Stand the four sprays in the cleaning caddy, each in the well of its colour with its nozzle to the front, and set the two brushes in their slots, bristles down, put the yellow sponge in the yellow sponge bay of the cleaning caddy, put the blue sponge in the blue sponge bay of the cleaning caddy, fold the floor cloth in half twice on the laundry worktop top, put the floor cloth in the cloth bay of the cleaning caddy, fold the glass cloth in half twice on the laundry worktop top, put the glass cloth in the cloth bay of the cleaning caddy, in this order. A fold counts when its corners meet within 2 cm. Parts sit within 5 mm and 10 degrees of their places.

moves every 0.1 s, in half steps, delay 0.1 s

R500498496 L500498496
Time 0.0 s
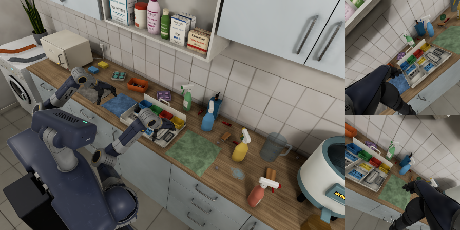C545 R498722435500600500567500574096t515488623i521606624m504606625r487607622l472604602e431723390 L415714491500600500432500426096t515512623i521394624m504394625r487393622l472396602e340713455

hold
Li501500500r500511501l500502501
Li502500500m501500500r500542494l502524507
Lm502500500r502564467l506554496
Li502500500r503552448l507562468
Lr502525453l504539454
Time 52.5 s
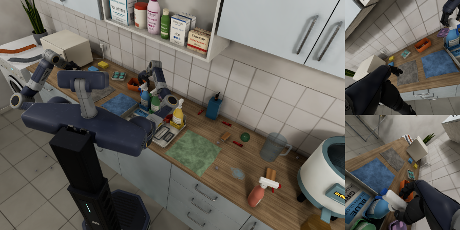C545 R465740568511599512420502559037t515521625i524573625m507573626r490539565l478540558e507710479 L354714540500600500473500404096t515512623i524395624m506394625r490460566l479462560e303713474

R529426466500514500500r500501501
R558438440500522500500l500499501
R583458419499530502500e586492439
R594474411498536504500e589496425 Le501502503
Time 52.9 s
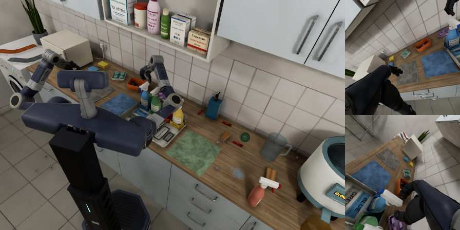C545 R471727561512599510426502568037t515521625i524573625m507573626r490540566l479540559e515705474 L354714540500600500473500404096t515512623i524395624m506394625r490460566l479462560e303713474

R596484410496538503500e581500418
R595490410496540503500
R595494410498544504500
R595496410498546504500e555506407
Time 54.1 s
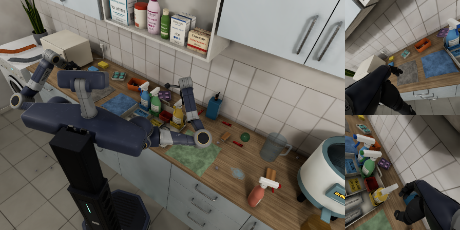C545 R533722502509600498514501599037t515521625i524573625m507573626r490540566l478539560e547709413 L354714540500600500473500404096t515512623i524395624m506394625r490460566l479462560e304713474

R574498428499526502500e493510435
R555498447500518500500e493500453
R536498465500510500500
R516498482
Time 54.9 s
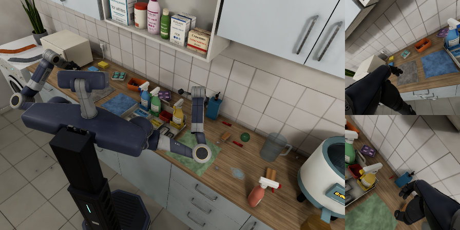C545 R552721484507600496535501594037t515521625i524573625m507573626r490540566l478539560e545713396 L355714540500600500473500404096t515512623i524395624m506394625r490460566l479462560e304713474

R498500499
hold
R498500499
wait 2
B499499500
B498494498
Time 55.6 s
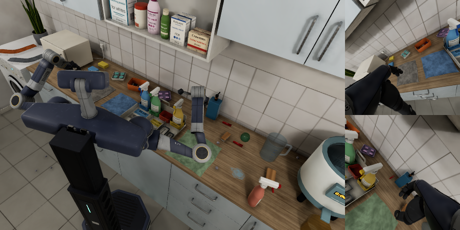C545 R552721485507600496535501594037t515521625i524573625m507573626r490540566l478539560e545713397 L355714540500600500473500404096t515512623i524395624m506394625r490460566l479462560e304713474

B495487495
B492480493
R508502493 B489474491
B487468489
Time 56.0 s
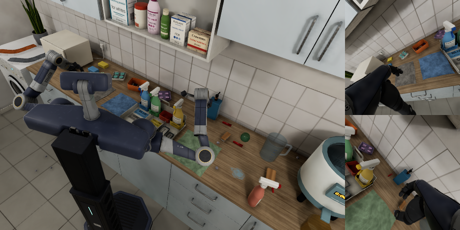C545 R558721478507600496536501593037t515521625i524573625m507573626r490540566l478539560e549713392 L362715537500600499471500404096t515512623i524395624m506394625r490460566l479462560e309713472

B485462486
B483457485
B480452483
B478448481
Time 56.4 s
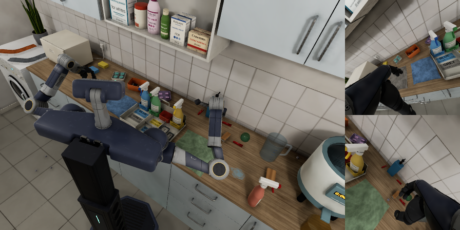C545 R576721460507600496540501591037t515521625i524573625m507573626r490540566l478539560e562713375 L382714528500600500467500406096t515512623i524395624m506394625r490460566l479462560e325713465

B477444480
B476441479
B474438478
B473436477
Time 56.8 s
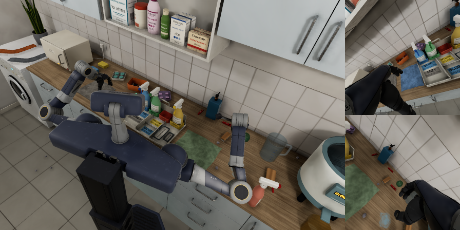C545 R600721433507600495546501589037t515521625i524573625m507573626r490540566l478539560e581713350 L411714512500600500461500408096t515512623i524395624m506394625r490460566l479462560e350713454

B473435477
B473435477
B473435477
B473436477
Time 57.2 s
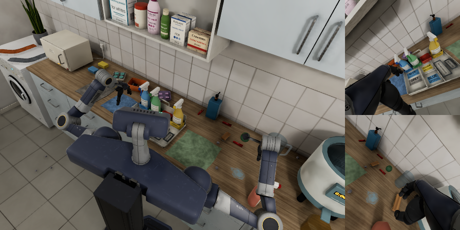C545 R626722400506600495552501585037t515521625i524573625m507573626r490540566l478539560e600713319 L443714492500600500455500411096t515512623i524395624m506394625r490460566l479462560e377713439

B474437478
B475440479
B476443480
B478446480
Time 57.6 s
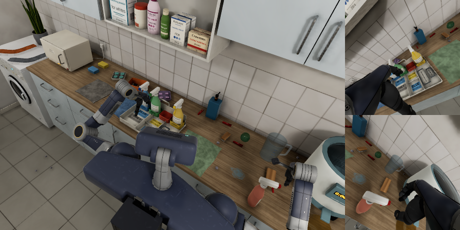C545 R648722366506600495558501581037t515521625i524573625m507573626r490540566l478539560e617713287 L472714471500600500449500414096t515512623i524395624m506394625r490460566l479462560e403713422

B480450482
B481455484
B483460486
B486465488
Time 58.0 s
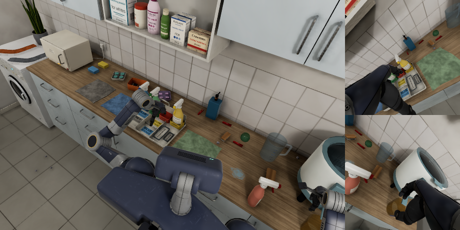C545 R664722340505600494562501578037t515521625i524573625m507573626r490540566l478539560e629713261 L494714453500600500444500417096t515512623i524395624m506394625r490460566l479462560e422713408

B489471490
B491477492
B494484494
B496491496
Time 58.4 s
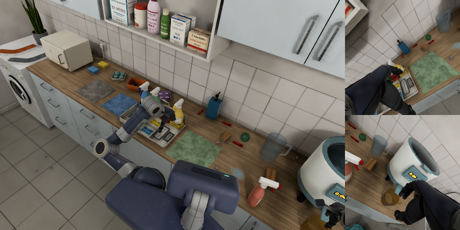C545 R672722324505600494565501576037t515521625i524573625m507573626r490540566l478539560e635713245 L505714443500600500442500419096t515512623i524395624m506394625r490460566l479462560e434713399

hold
hold
hold
hold
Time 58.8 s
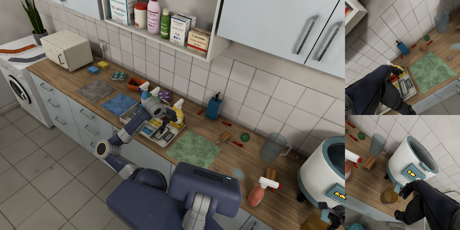C545 R672721323505600494565501576037t515521625i524573625m507573626r490540566l478539560e636712242 L506714442500600500441500419096t515512623i524395624m506394625r490460566l479462560e436713397

hold
L517498489t500498501i500503501m500502500
L534498482t500490501i500513501m500510500
L558500472501498503500t500489501i500515501m500512500
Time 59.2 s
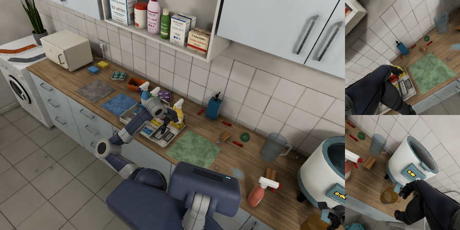C545 R672721323505600494565501576037t515521625i524573625m507573626r490540566l478539560e636713242 L509714441500600500441500419096t515511623i524396625m506395625r490460566l479462560e436712398

L581502461501496503500t500487501i500512500m500512500e543472538
L600504451503496504500t500488500i500510500m500512500e556462545
L609508442503496504500t500487500i500511500m500512500e572456549
L611512438504494502500t500489500i500504500m500511500e586454547
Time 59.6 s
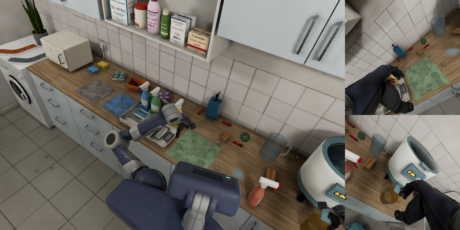C545 R672721323505600494565501576037t515521625i524573625m507573626r490540566l478539560e636713242 L528715432497600501444499417068t515495625i524414626m506411625r490460566l479462560e445706406

L611514438504494502500t500495500i500504500m500505500e595452543
L610516440503494504500t500501500i500501500m501500500e606444535
L609518442503494504500t500494499i500506499m500503499r500499499l500499499e619450526
L609520442503492504500t500498500i500502500m500502500r500499500e623450515
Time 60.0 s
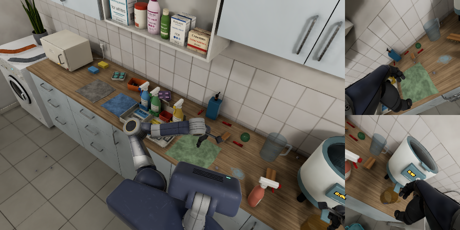C545 R672722323505600494565501576037t515521625i524573625m507573626r490540566l478539560e636713242 L553719419494600503448499415055t515489625i524419626m506418625r490460566l479462560e467695415

L609518442503492504500t500492499i500504499m500505499r500500499e630456502
L611516443503494504500t500501500i500499500m500500501r500500501e635472492
L611516443503494504500i500499500e636486481
L610514445504494502500e632490467
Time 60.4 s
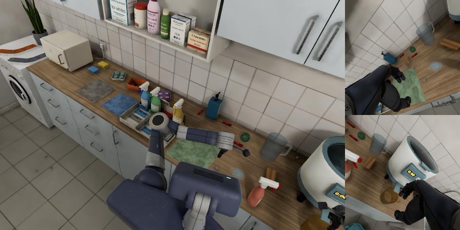C545 R673722323505600494565501576037t515521625i524573625m507573626r490540566l478539560e636713242 L577723407490599504452499412047t515484624i524422625m506421625r490460566l478461559e496686416

L610514445504494502500e627498456
L610512445504494502500e624504443
L610510445501494503500e618506431
L612506446501496503500e612506416
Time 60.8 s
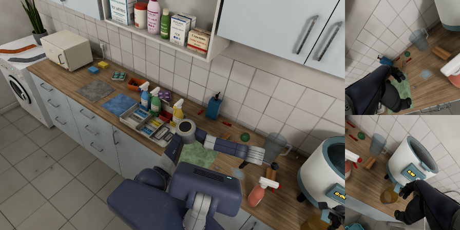C545 R673722323505600494565501576037t515521625i524573625m507573626r490540566l478539560e636712242 L603726395487599506457500410050t515486624i524421625m506420626r490460566l478461559e525685405

L609506447504496502500e604514405
L600508451504496502500e592514397
L586512457
L559516470500498500500
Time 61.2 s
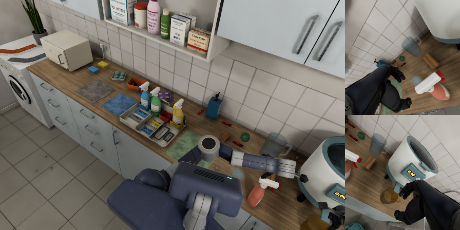C545 R673722323505600494565501576037t515521625i524573625m507573626r490540566l478539560e636712242 L624727385484598507460500408050t515486624i524421625m506420626r490460567l478461559e548686385

L531522484
L509514496501500498500
hold
L496500500
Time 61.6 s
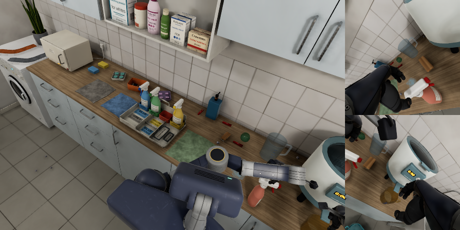C545 R673722323505600494565501576037t515521625i524573625m507573626r490540566l478539560e636712242 L633731380483598507461500408050t515486624i524421625m506420626r490460567l478461559e555690373

hold
hold
hold
hold
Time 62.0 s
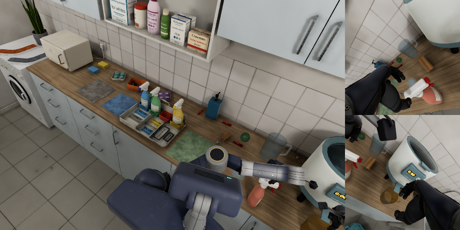C545 R673722323505600494565501576037t515521625i524573625m507573626r490540566l478539560e636712242 L633731380484598507461500408050t515486624i524421625m506420626r490460567l478461559e555690373

hold
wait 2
L494498499
L494496499
hold
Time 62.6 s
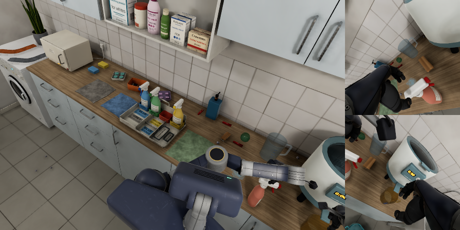C545 R673722323505600494565501576037t515521625i524573625m507573626r490540566l478539560e636712242 L633731380484598507461500408050t515486624i524421625m506420626r490460567l478461559e555690374

hold
hold
L493512501t500495500i500505500m500506499
L490528502
L490538502498500499500i500505500
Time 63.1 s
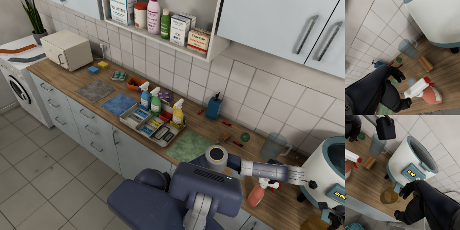C545 R673722323505600494565501576037t515521625i524573625m507573626r490540566l478539560e636712242 L633732380484598507461500408049t515485624i524421625m506421626r490460567l478461559e555690374

L492540503t500496500i500505500m500505500
L493538501t500496500i500505500
L494530499i500505500m500504500
L496516500t500497500i500505500m500504500
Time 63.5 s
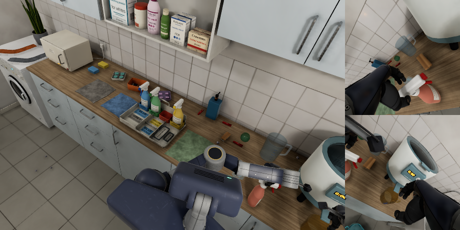C545 R673722323505600494565501576037t515521625i524573625m507573626r490540566l478539560e636712242 L632741380484599506461500408036t515480624i524428625m506428625r490460567l478461559e554695377

Lt500497500i500505500m500504500
Lt500496500i500505500m500504500
Li500505500m500504500
Lt499496500i500505500m500504500
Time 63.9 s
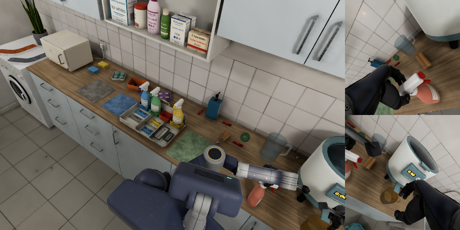C545 R673722323505600494565501576037t515521625i524573625m507573626r490540566l478539560e636712242 L631743380484599506461500408027t516476624i524434625m506433625r490460567l478461559e554696378

Lt499496500i500503500m500504500
Lt500496500i499500500m500504500
Lt500501500m500502500
Lt501492498i499506498m500503498r500500499
Lt501485496i499511497m500506497r500500497l501500497
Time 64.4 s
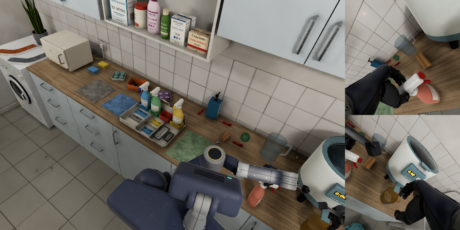C545 R673722323505600494565501576037t515521625i524573625m507573626r490540566l478539560e636712242 L632743381484599506461500408021t515473625i524436626m506437626r490460567l478461559e554696378

Lt502478493i499513496m500509496
Lr500500497
L496486498m499509496r500500497l501500498
L496474498l501500498e503480490
L496464500r500500497l500500498e499478493
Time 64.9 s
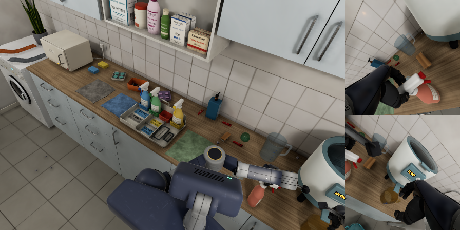C545 R673722323505600494565501576037t515521625i524573625m507573626r490540566l478539560e636712242 L631742380484599506461499408019t515472624i524438625m507437625r490460563l479461556e554696378

L496464500r500500497l500500498
L496474500
Lr500499497l500499498
hold
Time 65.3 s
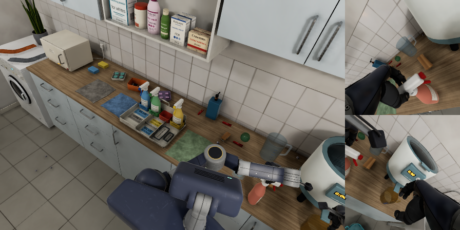C545 R673722323505600494565501576037t515521625i524573625m507573626r490540566l478539560e636712242 L631737380484599506461500408019t515472624i524438625m506438625r490460559l479460554e554692377

hold
Lr500499498l500499499
hold
hold
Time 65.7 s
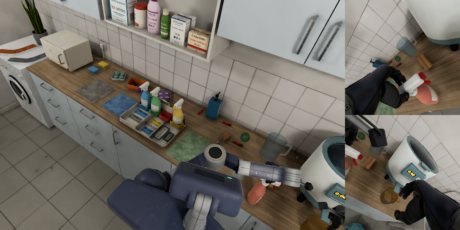C545 R673722323505600494565501576037t515521625i524573625m507573626r490540566l478539560e636712242 L632737380484599506461500408019t515472624i524438625m506438625r490459558l478459552e554692377

L488480505500508500500r499498499l500499499
L481466515500518500500
L469468529500528500500
L458478537500534500500
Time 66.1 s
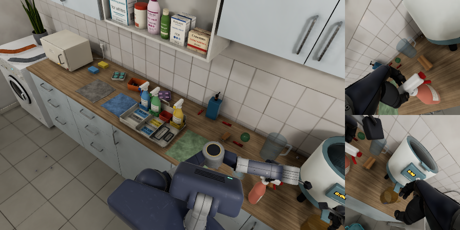C545 R673722322505600494565501576037t515521625i524573625m507573626r490540566l478539560e636712242 L630733382484598507455500411019t515471624i524438625m506438625r490457556l478458551e551690381

L456486540500538500500e437492573
L459492540498540499500e436494566
L460494538498538499500e434500561
L458496537500538500500e433506555
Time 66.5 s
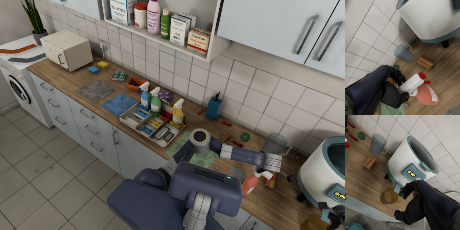C545 R672722323505600494565501576037t515521625i524573625m507573626r490540566l478539560e636713242 L623731390487598511435500424019t515471624i524438625m506438625r489457556l478458551e538688397

L457498539500538500500e431508550
L456498540500536500500e428516546
L460496538500530500500e439514536
L467498533498522499500e450514526
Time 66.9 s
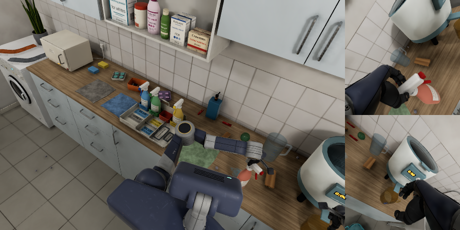C545 R673722323505600494565501576037t515521625i524573625m507573626r490540566l478539560e636713242 L613731400491598515414500449019t515471624i524438625m506438625r489457556l478458551e522690409

L480496517498512499500e473508513
Le494504503
hold
hold
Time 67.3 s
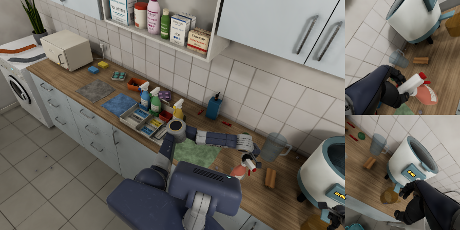C545 R672722323505600494565501576037t515521625i524573625m507573626r490540566l478539560e636713242 L609731405493599515409500459019t515471624i524438625m506438625r489457556l478458551e515692412

hold
L495496502 B502505500
B505514500
B509524500
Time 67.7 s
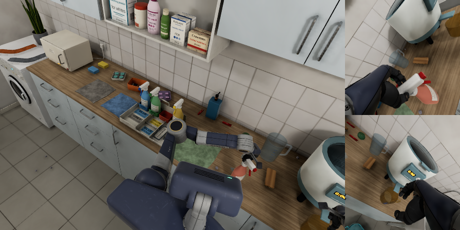C545 R673722323505600494565501576037t515521625i524573625m507573626r490540566l478539560e636712243 L609731405493598516409500459019t515471624i524438625m506438625r489457556l478458551e515692413

B512533500
B515541500
B517548500
B519554500
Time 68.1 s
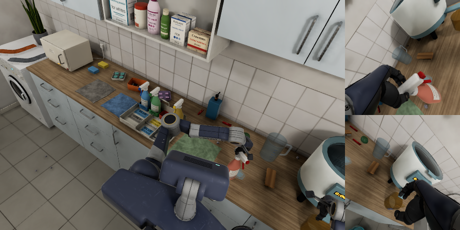C545 R664722335505600494565501576037t515521625i524573625m507573626r490540566l478539560e628712255 L601731417493599515409500458019t515471624i524438625m506438625r489457556l478458551e506692425

B521559500
Lt501479493i498512496m500509497 B523561500
B523562500
B522562500
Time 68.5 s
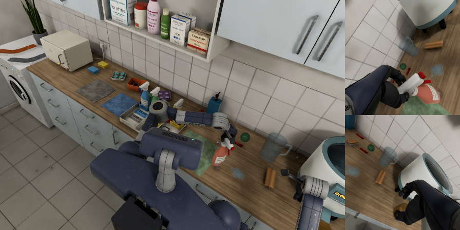C545 R649722358505600494565501576037t515521625i524573625m507573626r490540566l478539560e612712277 L585731439493599515409500458019t515471624i524438625m506437625r489457556l478458551e491692447

B522560500
B521557500
B519552500
B516546499
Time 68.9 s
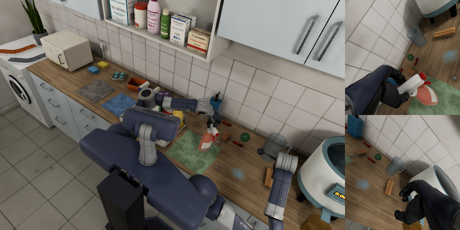C545 R632721381505600494565501576037t515521625i524573625m507573626r490540566l478539560e596713301 L569731464493599515409500458019t515471624i524438626m506437625r489457556l478458551e475692471

B514538500
B511529500
B507520500
B504511500
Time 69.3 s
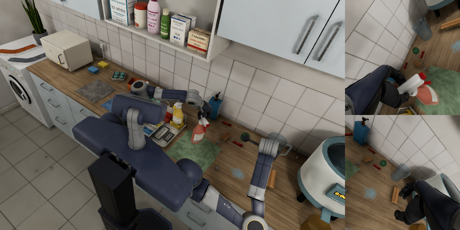C545 R622721397505600494565501576037t515521625i524573625m507573626r490540566l478539560e586713316 L559731479493599515409500459019t515471624i524438626m506437625r489457556l478458551e465692486

hold
hold
hold
hold
